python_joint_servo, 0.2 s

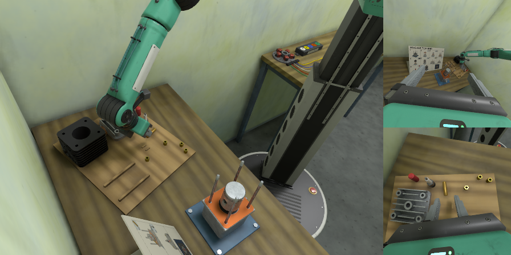R joints 24 57 -61 51 84 -80 0, 331 -625 75, -51 14 -85, 24 97 2, 36. L joints 26 34 -21 113 -88 66 -24, 556 100 521, 18 -92 -34, -91 -29 29, 110. Torso joints 932. Camera 889 -360 754, -68 -12 -72, -29 95 11
right.servo_j([0.423, 0.996, -1.058, 0.892, 1.474, -1.391, 0.007])
right.gripper.move(0.036)
left.servo_j([0.458, 0.585, -0.361, 1.965, -1.535, 1.153, -0.415])
left.gripper.move(0.110)
torso.move(0.932)

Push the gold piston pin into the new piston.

right.servo_j([0.422, 0.977, -1.060, 0.850, 1.467, -1.384, -0.003])
left.servo_j([0.457, 0.585, -0.361, 1.965, -1.535, 1.152, -0.416])
